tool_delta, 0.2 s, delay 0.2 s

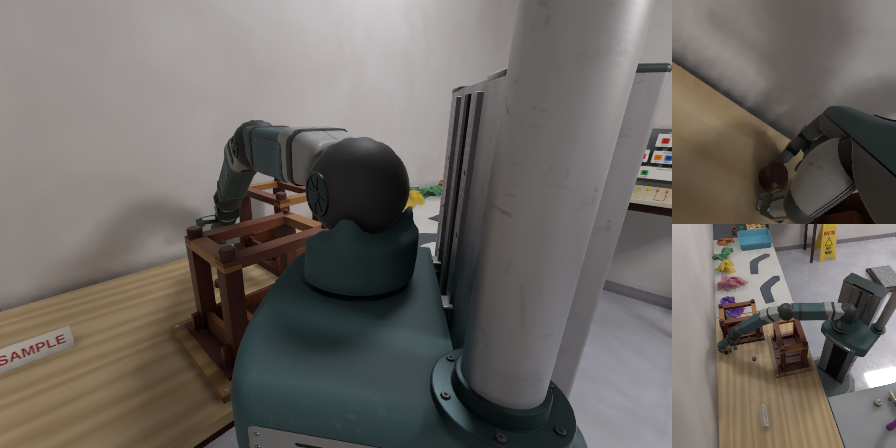R -388 450 1007, 0 100 0, -52 0 85, 25, tips 15 19 124, 15 75 125, 6 43 74. Base. Camera 1267, 0 33 94, 100 0 0

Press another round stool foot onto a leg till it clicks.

R500500501500500500494t500505500i500496500m500500500 B500500500
